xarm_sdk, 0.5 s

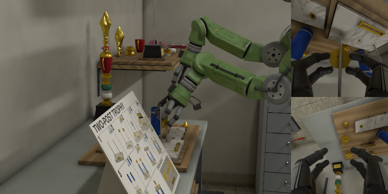R 499 -289 956, 33 -7 -94, 21 98 0, 58, tips 18 -37 147, 18 36 147, -18 36 147, -18 -37 147. L 533 46 875, 58 20 -79, -35 94 -2, 42, tips 18 29 131, 18 -29 130, -18 -23 128, -18 22 128. Base. Camera 282 1584 1270, 19 -96 -19, -98 -19 0
right.set_servo_cartesian([499.3, -289.4, 956.3, -179.9, 19.9, 168.0])
right.set_gripper_position(389)
right.move_thumb(18.4, -37.2, 146.7)
right.move_index(18.4, 36.5, 146.8)
right.move_middle(-18.4, 36.5, 146.8)
right.move_ring(-18.4, -36.7, 146.8)
left.set_servo_cartesian([533.0, 45.9, 875.0, -178.9, 38.1, -159.1])
left.set_gripper_position(281)
left.move_thumb(18.4, 29.0, 130.6)
left.move_index(18.4, -28.7, 130.3)
left.move_middle(-18.4, -22.5, 128.3)
left.move_ring(-18.4, 22.3, 128.3)
base.move(0.0, 0.0, 0.0)

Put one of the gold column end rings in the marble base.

right.set_servo_cartesian([499.6, -289.5, 956.2, -179.9, 19.9, 168.0])
right.set_gripper_position(393)
right.move_thumb(18.4, -37.3, 146.7)
right.move_index(18.4, 37.5, 146.8)
right.move_middle(-18.4, 37.5, 146.8)
right.move_ring(-18.4, -36.6, 146.8)
left.set_servo_cartesian([533.1, 45.3, 818.3, -178.9, 38.1, -159.1])
left.set_gripper_position(182)
left.move_thumb(18.4, 24.6, 128.8)
left.move_index(18.4, -22.9, 128.4)
left.move_middle(-18.4, -23.3, 128.2)
left.move_ring(-18.4, 22.1, 127.9)
base.move(0.2, 0.0, 0.0)
